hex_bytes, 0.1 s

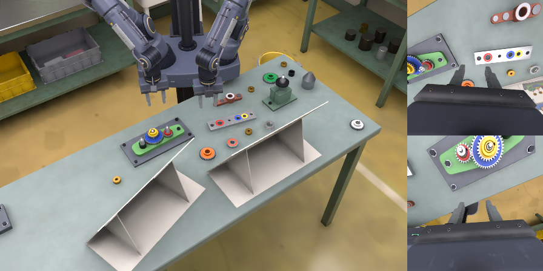R -227 1126 1177, 0 100 0, -97 0 -24, 50. L -14 1109 1137, -1 100 0, 99 1 13, 47. Base. Camera 2091, -2 75 66, 100 3 0

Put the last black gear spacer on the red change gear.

7CB6F98177FA7FA7BC8B682689A7F87F57FB7FF927800800800
